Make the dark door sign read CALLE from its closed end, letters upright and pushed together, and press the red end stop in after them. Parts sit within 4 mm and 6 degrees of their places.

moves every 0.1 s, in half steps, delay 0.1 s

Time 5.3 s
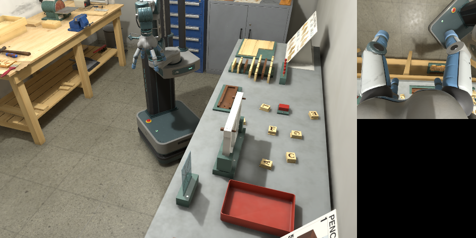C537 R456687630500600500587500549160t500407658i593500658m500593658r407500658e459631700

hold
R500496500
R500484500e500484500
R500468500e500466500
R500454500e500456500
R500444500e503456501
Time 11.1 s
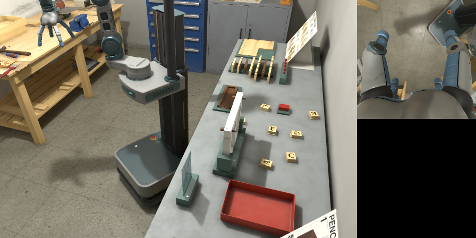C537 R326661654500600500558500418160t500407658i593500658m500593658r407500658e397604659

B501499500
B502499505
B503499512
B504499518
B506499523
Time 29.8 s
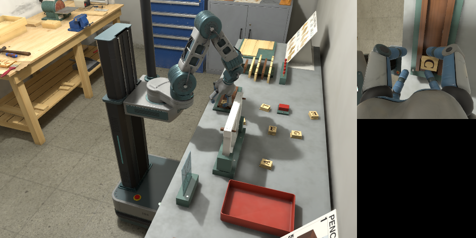C537 R554729600484591539545542421070t500456657i545500657m500545658r456500657e530611556

R525500575
R526500577
R526500577
R526500577
R525500575
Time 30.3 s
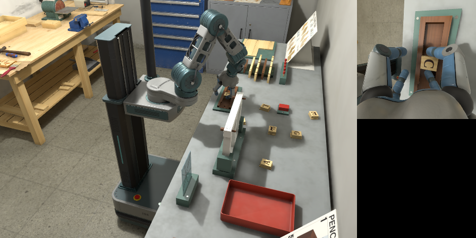C537 R562729623484591539545542421070t500456657i545500657m500545658r456500657e539614571

R524500573
R523500563
R519500551
R513498536
R508498523
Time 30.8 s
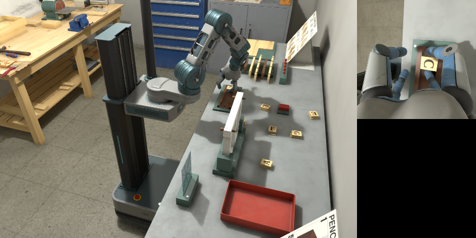C537 R567729638484591539545542421070t500456657i545500657m500545658r456500657e543616580

R504500511
hold
hold
R501494497m500499500
R507474480499500498500
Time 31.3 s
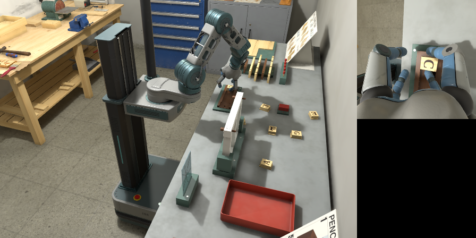C537 R568729640484591539545542421071t500456657i545500657m500545658r456500657e544617582

R514454456496502497500
R524460423494502497500
R532476400491502496500
R537490388490504494500
R537498384489504492500
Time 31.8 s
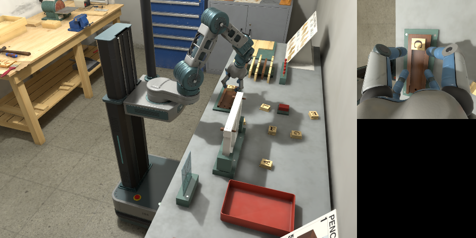C537 R575721619489593534545535418070t500456657i545500657m500545657r456500657e537612569

R537500384486504492500
R538500386485506490500
R539500387485506490500
R538500386485506490500
R539500385484506488500
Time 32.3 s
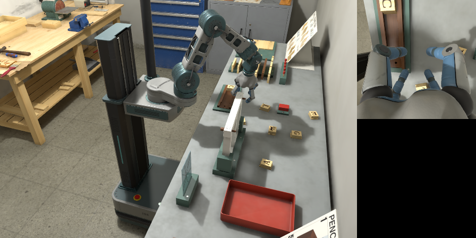C537 R584721590498597525543523413070t500456657i545500657m500545657r456500657e534611559

R538500386484506488500
R538500386484508488500
R539500387483508486500
R539500387483506486500
R536500387483506486500
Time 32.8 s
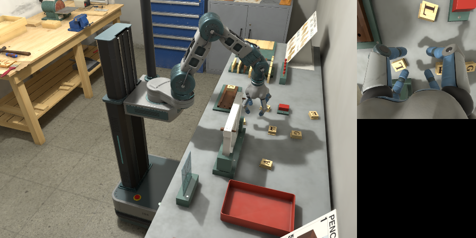C537 R596721556512599509539504408070t500456657i545500657m500545657r456500657e532612549

R530500385484508488500
R524500382486508487500e492510461
R517500381485506485500e489510458
R507500380486506487500
R496498381486506487500
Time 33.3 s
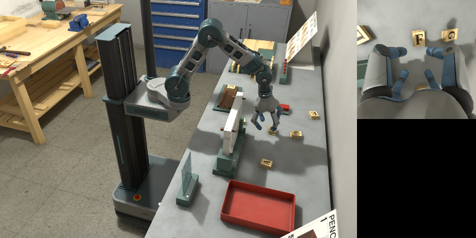C537 R602721524523597496533488406070t500456657i545500657m500545657r456500657e531614538

R490500382487506489500
R483500382489506488500
R480502381490504490500
R479508386491504491500
R480516397492504490500
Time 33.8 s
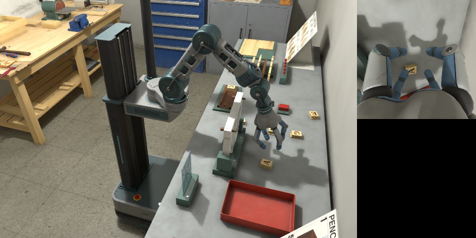C537 R598721494531594486528477407070t500456657i545500657m500545657r456500657e527615529

R485526424494502494500
R491532450495502496500
R496524477
hold
hold
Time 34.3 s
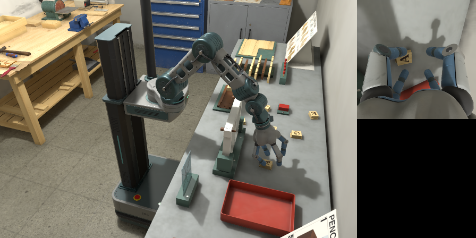C537 R596727479535592482525472407070t500456657i545500657m500545657r456500657e527620519

hold
hold
R500500500
R500508500
R501520502
R500526504
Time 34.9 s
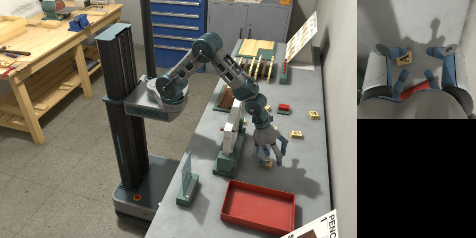C537 R596729479535592482525472407070t500456657i545500657m500545657r456500657e528621519

R499526503
R500520500t500511500i488500500m500488500r511500500
R500514500
R500506500t500512500i488500500m500488500r511500500
Rt500500499i499500500m500499500r501500500
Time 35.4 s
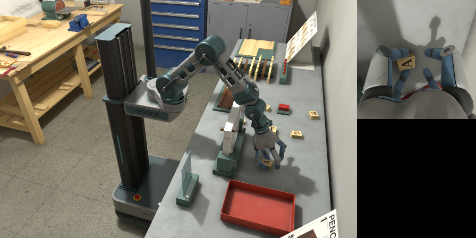C537 R596734480535592482525472407052t500464658i535500658m500535658r463500657e530623518

Rt500502498i497500498m500497498r505500498
Rt500505497i494500496m500494496r510500496
Rt500507498i491500496m500491496r511500496
Rt500508498i492500497m500492497r511500496
Ri496500499m500495499r511500497
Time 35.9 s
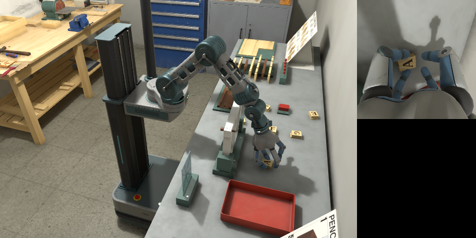C537 R596734480535592482525472407043t500465656i527500654m500527654r464500657e530623518

R502482508500494500500m500498500
R504448520500486500500
R508434548501472502500
R515448585501456502500e472474529
R522472611502444504500e484484529
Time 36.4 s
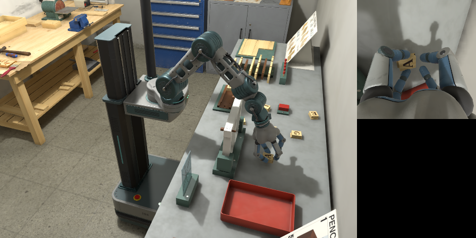C537 R597725485536592486535472411039t500466657i525500653m500524654r464500657e525618521

R523488620502436504500e498492526
R523496620500430504500e510498522
R522500615500428504500
R522500611500428504500
R522500607499426503500
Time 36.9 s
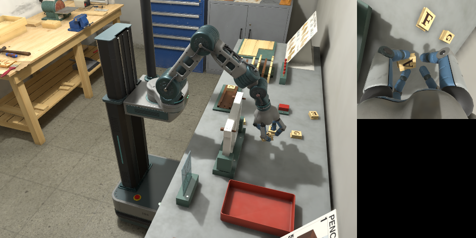C537 R602722516535593507580474446039t500466656i525500653m500524654r464500657e526616528

R522500602499426503500
R520500599499428503500
R520502599499428503500
R520500599499426503500
R517500598496426502500
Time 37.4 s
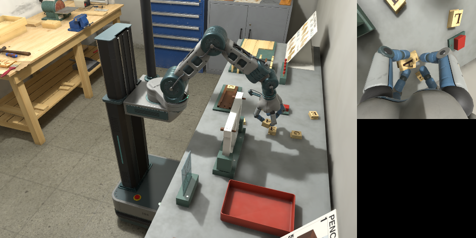C537 R608722547518595527596477517039t500466656i525500653m500524654r464500657e539621536

R513500598496428502500
R500500600498428501500
R484500596498426501500
R460500588497426499500
R435500577497426499500e489496538
